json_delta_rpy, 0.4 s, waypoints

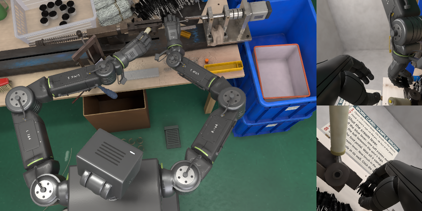R 753 -233 925, 83 3 -55, 55 2 83, 19, tips 13 23 104, 18 54 105, 3 54 105, -10 53 102, -23 54 92. L 610 -128 1024, 85 -26 -46, 1 88 -48, 26, tips 13 -20 104, 18 -59 105, 3 -59 105, -10 -59 102, -23 -61 92. Base. Camera 0 -175 1983, 34 1 -94, -8 -100 -4

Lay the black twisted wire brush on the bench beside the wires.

{"right": {"position": {"x": -0.2, "y": -0.4, "z": 0.3}, "rotation": {"roll": -0.1, "pitch": 0.3, "yaw": 0.2}, "grip": 0.02, "thumb": {"thumb_x": 0.0, "thumb_y": -1.0, "thumb_z": 0.1}, "index": {"index_x": 0.0, "index_y": -7.0, "index_z": 0.2}, "middle": {"middle_x": 0.0, "middle_y": -7.1, "middle_z": 0.2}, "ring": {"ring_x": 0.0, "ring_y": -1.0, "ring_z": 0.0}, "little": {"little_x": -0.1, "little_y": -8.1, "little_z": 0.0}}, "left": {"position": {"x": -0.4, "y": 0.0, "z": 0.0}, "grip": 0.31, "thumb": {"thumb_x": 0.2, "thumb_y": -0.1, "thumb_z": 0.4}, "index": {"index_x": -0.2, "index_y": 0.1, "index_z": 0.0}, "middle": {"middle_x": 0.1, "middle_y": 1.0, "middle_z": -0.2}, "little": {"little_x": 0.0, "little_y": -0.8, "little_z": 0.0}}}
